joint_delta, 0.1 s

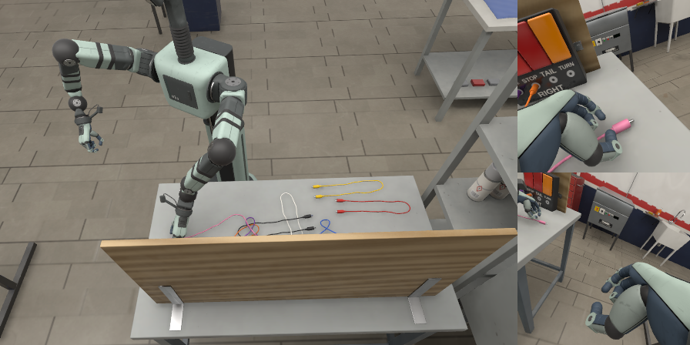R joints 129 18 -44 120 -67 -1 -40, 403 -290 154, -11 41 -91, 97 26 0, 10, tips 14 24 91, 15 55 92, 5 37 63, -9 34 56. L joints 98 27 34 101 21 46 22, 560 178 24, 33 -40 -85, -77 -64 0, 10, tips 15 -23 90, 14 -55 91, 6 -37 63, -8 -34 56. Torso joints 828. Base. Camera 883 791 1247, -51 -30 -81, -48 88 -3

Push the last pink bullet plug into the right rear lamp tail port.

R500500500500500500500501t500499500i500500500m500500501r500500500 L495493496488486492490493t500496499i500503499m500500499r500500499 B500500500
